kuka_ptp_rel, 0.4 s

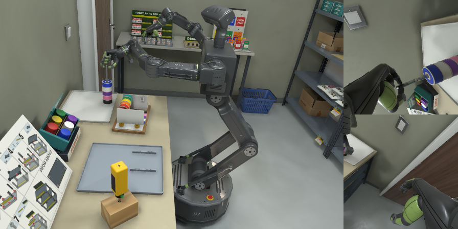R joints 109 73 -79 114 84 -87 41, 448 -329 1123, -1 1 -100, 100 0 -1, 64, tips 15 7 125, 23 86 126, 7 86 125, -10 41 65, -22 39 59. L joints 88 0 -82 62 12 -106 16, 640 106 1075, 11 90 -42, -99 11 -2, 0, tips 18 -36 106, 19 -55 109, 6 -45 63, -10 -44 56, -21 -40 52. Torso joints 396. Base. Camera 225 1537 1652, 1 -87 -50, -99 -7 9

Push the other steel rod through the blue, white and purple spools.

R: GRIP(64.2)
L: PTP_REL {A1 -0.97, A2 -0.05, A3 -0.33, A4 -0.07, A5 -0.50, A6 0.29, A7 0.72}
